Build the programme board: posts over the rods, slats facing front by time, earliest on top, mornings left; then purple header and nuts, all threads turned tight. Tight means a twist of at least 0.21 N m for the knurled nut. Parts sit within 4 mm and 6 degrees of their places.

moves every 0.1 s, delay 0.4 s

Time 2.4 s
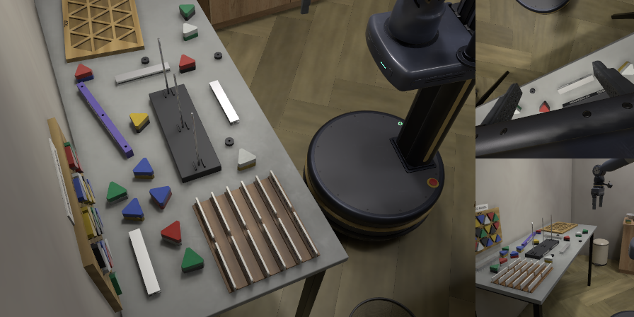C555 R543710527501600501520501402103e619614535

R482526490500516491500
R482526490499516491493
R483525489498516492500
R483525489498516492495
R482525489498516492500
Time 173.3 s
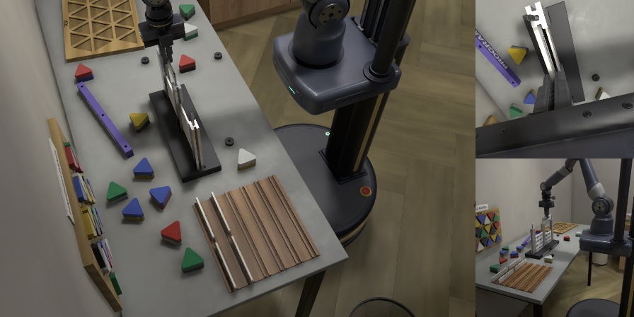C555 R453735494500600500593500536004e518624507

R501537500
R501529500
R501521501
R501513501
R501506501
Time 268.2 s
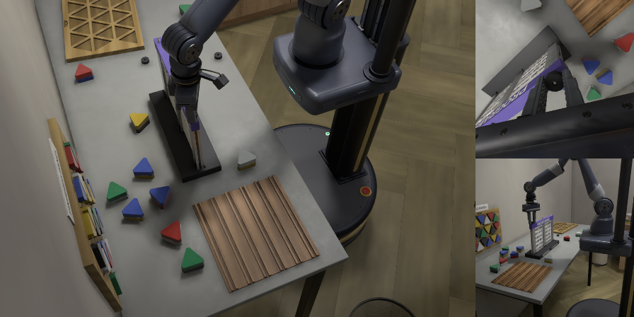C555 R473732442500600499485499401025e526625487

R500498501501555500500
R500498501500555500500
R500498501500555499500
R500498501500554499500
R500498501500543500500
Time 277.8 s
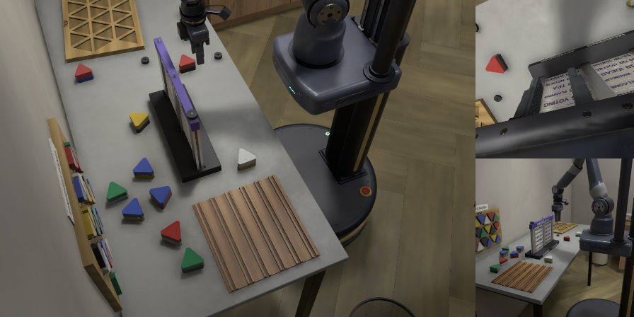C555 R473741505500600499537499407040e529618512

R501525542500482501500
R503527542500482501500
R507529539501482500500
R509532537501482500500
R511534535501482500500
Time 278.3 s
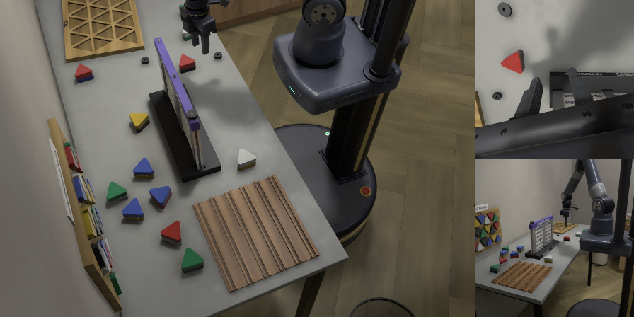C555 R474754529500600499566499425040e518623521

R513535533501482501500
R511532526500486501500
R507527515500491500500
R503517507
R502507502
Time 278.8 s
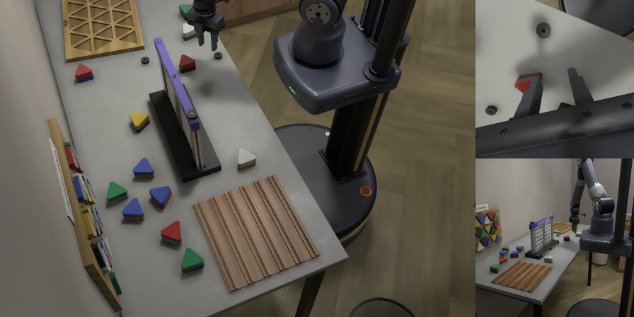C555 R478772550500600499587499451040e506633537

R501501500
hold
hold
hold
hold
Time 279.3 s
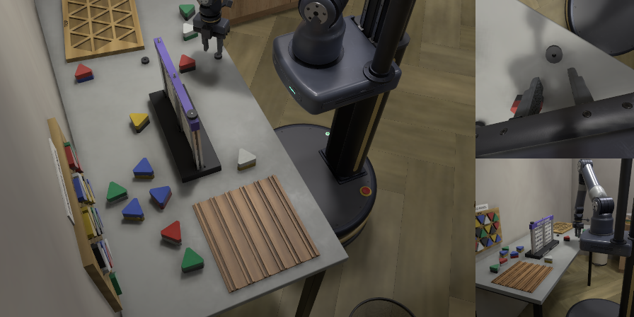C555 R481782556500600499592500462040e500642547

R500499499
R500499498
hold
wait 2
R505503507
R509508513501500500500
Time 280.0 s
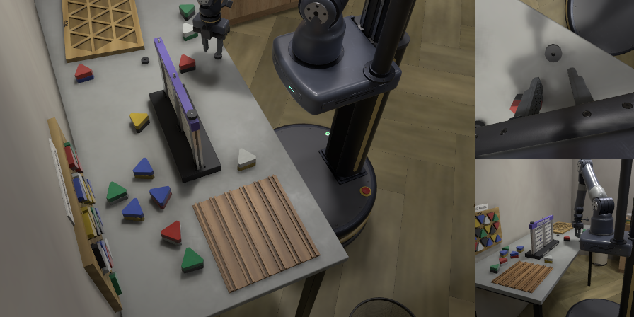C555 R481782555500600499592500462040e500642546

R510516513
R507521510
R504521506
R502518502
R500510500
hold
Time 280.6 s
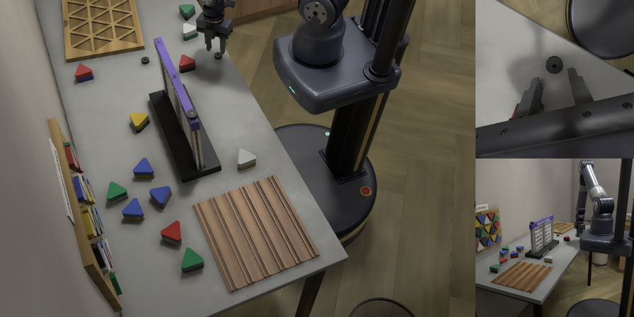C555 R484786559500600500592500461040e499645550

hold
R501499499500500500460
hold
hold
hold
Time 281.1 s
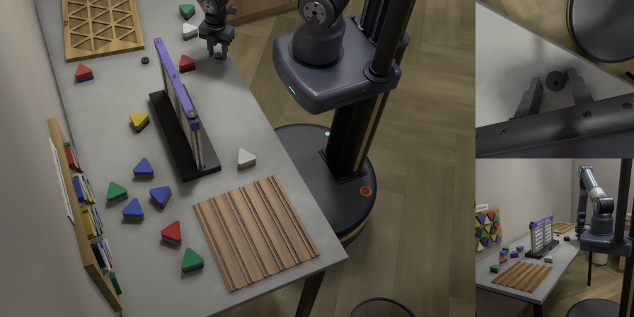C555 R485793561500600500592500462040e496652554

hold
hold
R500490500
R500478498
R499467491500498500500
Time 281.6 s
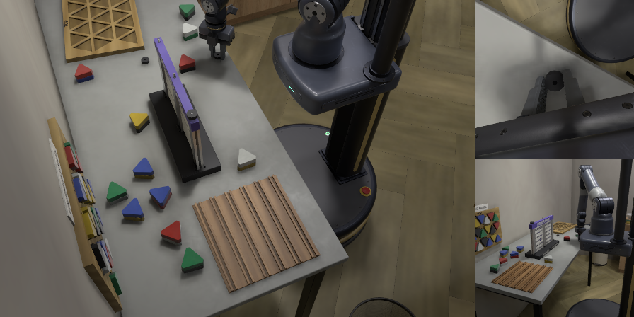C555 R485793561500600500592500462026e496651554

R496460482500496500500
R494461471500494500500
R493466463500492500500
R492469460500492500500
R492468459500491500500
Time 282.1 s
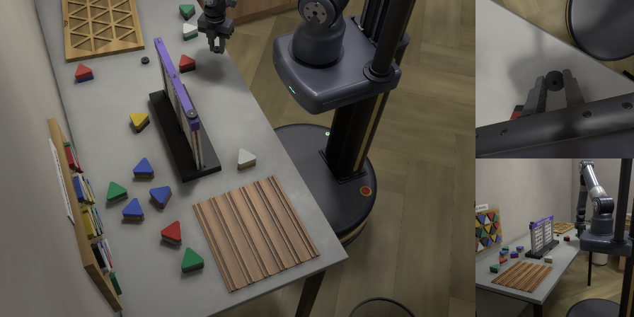C555 R484783558500600500593500463026e500644550

R491468460499491500500
R491468460499491500500
R491468460499491500500
R491469460499491500500
R491469461499491500500
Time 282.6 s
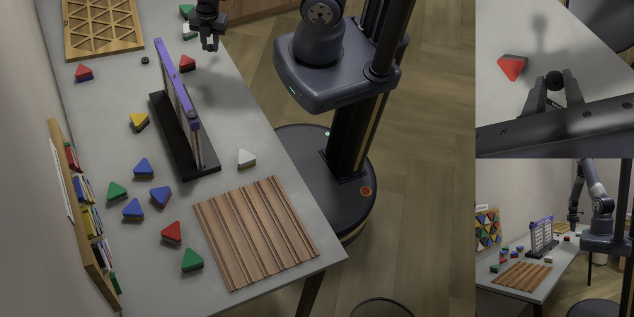C555 R480764538500600501597500478026e510629531

R491468460500490500500
R492469460500490500500
R491469460499490500500
R490469460499490500500
R490469461499489500500
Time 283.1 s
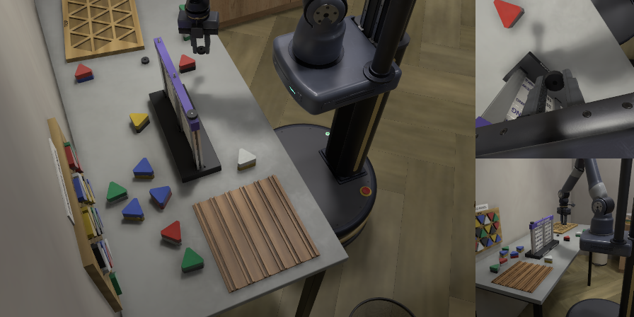C555 R474747516500600501600500495026e523620517

R490470460499489500500
R490472459500489500500
R489479456500488500500
R487486456499487500500
R489494465499488499500
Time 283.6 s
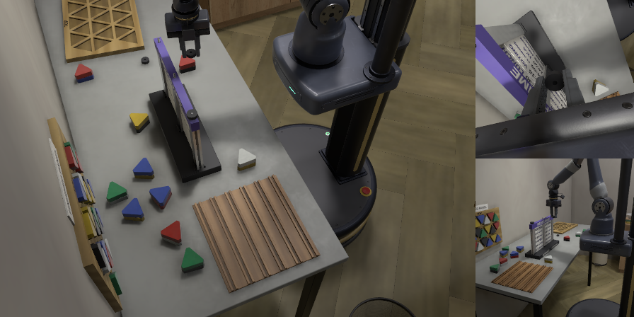C555 R469730494499600500599501515026e532617510

R492498475500491500500
R496500487500495500500
hold
R501500501499500500500
hold
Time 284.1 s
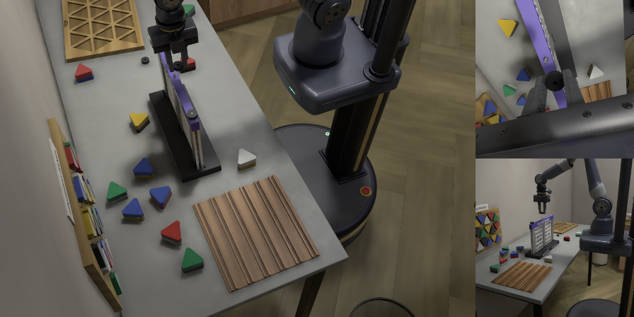C555 R463721473500600501593500536026e529619503

R500500503
R497502508
R495504514500501500500
R494507516
R495510514
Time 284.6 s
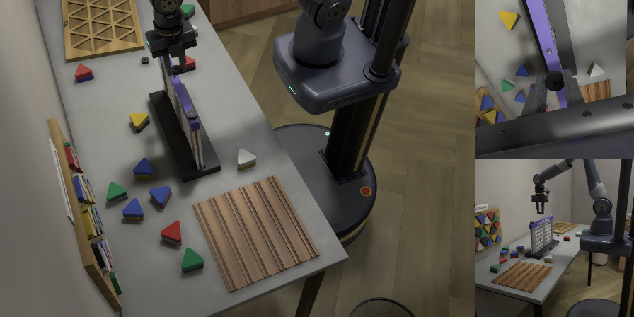C555 R462721470500600500592500538026e528620501

R497512509
R499512505
R500508502
hold
hold
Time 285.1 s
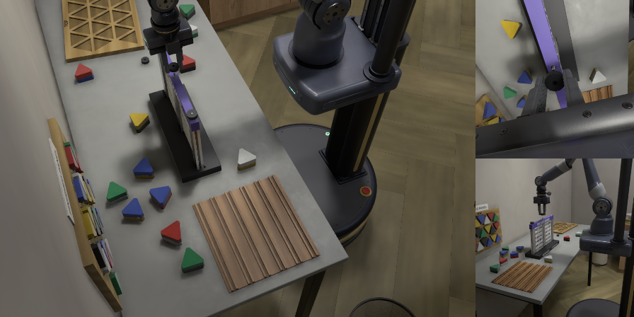C555 R460725477500600500593500538026e526620502

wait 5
R500503501
R500506501
hold
hold
R501500501
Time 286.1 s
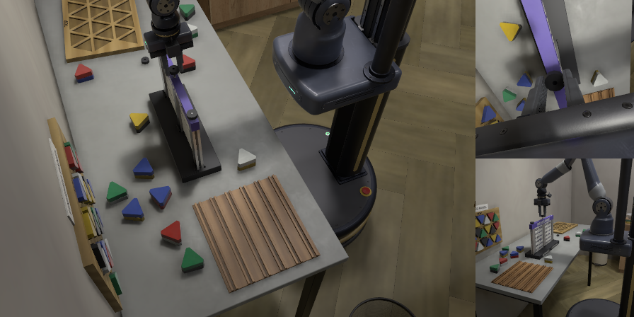C555 R459728477500600500593500538026e524621502

hold
R500500501
R500503501
R500506501500502500500
R501505501500512500500
R500502501500523500500
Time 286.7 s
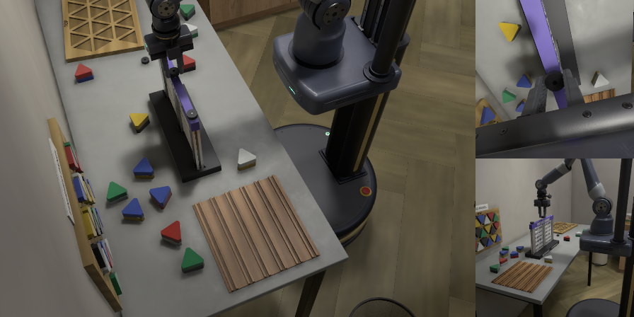C555 R459730477500600500593500538026e523622502

R500502501500538500500
R500502501500548500500
R500502501500553500500
R500502501500555500500
R500502501500554500500
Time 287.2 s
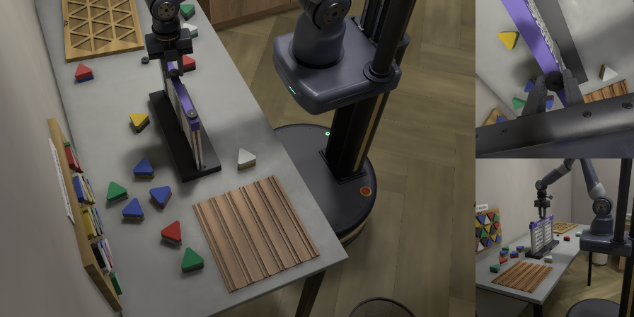C555 R459731477500600500599500514025e522622501

R500502501500555500500
R500502501501556499500
R500502501500555499500
R500502501500554500500
R499502502501555500500
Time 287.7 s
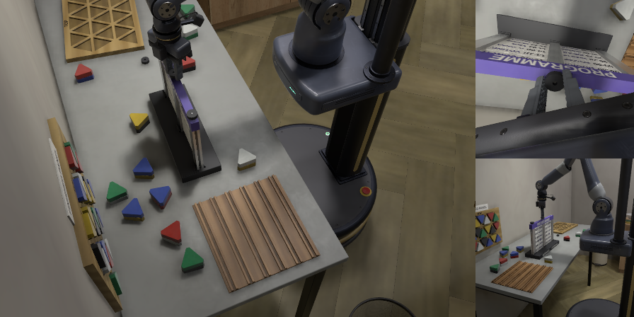C555 R460731477499600500567500425025e523622502

R499502502500555500500
R500502502500554500500
R500502502500555499500
R500502502500555499500
R500502502501556499500
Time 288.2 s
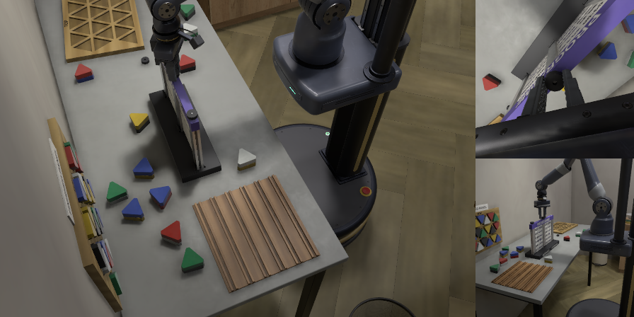C555 R459731477500600500471500404025e522622501

R500502502501555499500
R500502502501554499500
R500502502500555499500
R500502502500556499500
R500502502500554499500
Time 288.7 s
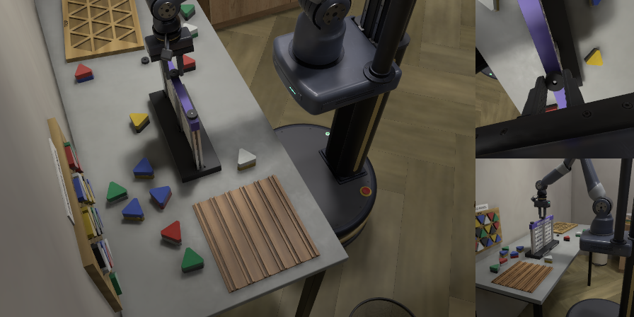C555 R459731477499600500403499474025e522622502

R500502502500543499500
R501502502500531499500
R501502502500518499500
hold
hold
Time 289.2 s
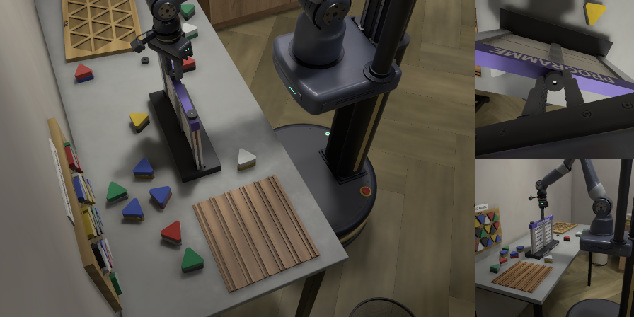C555 R459731477499600500425499566025e523622501

hold
R500500501500500500500
hold
hold
hold
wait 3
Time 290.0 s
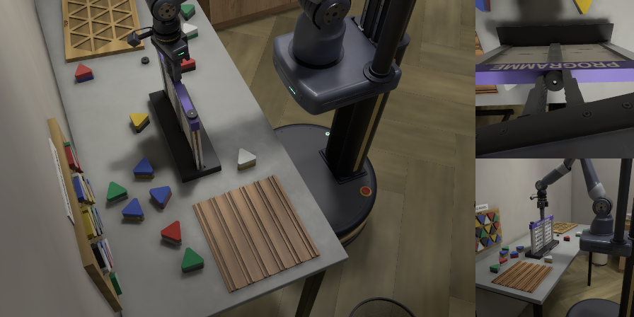C555 R459731477499600500441500580025e523622501

hold
R501501501500493500511
R501501502500483500500
R501501502500467500500
R500500501500452500500
R500500501500446500500
R500500501500444500500
R501500501499445500500
R501499500499445500500
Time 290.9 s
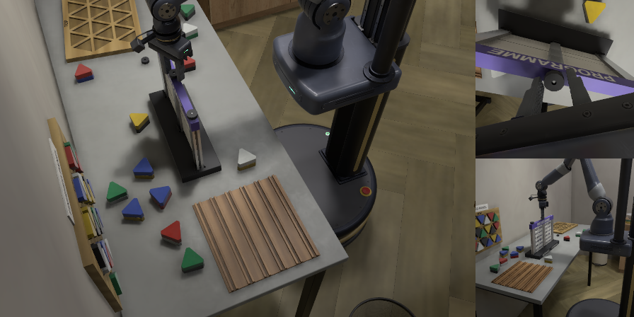C555 R459732477499600500416499554036e522622501

R501499500500444500500
R500499501500445501500
R500500501500445500500
R501500501500444500500
R501500500499444500500
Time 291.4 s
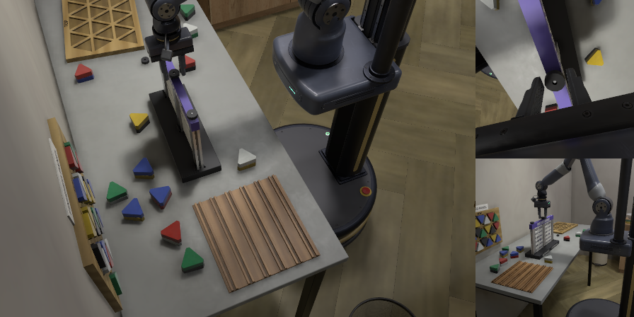C555 R459732477500600500411500455036e522622501

R500499501499444500500
R500499501500444500500
R500500501500445501500
R501500500500445501500
R501499501500444500500
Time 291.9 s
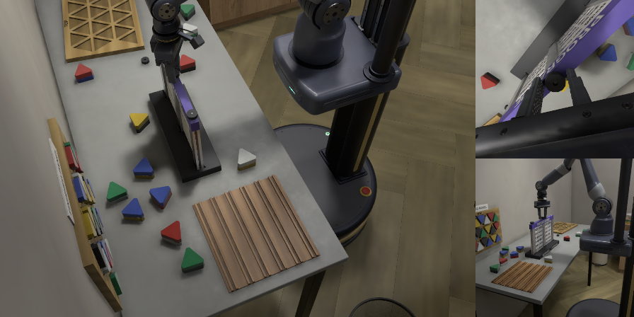C555 R459732477500600500494500400036e522622501

R501499501500445500500
R500500501499445500500
R500500500499444500500
R500500501500444500500
R501499501500444501500
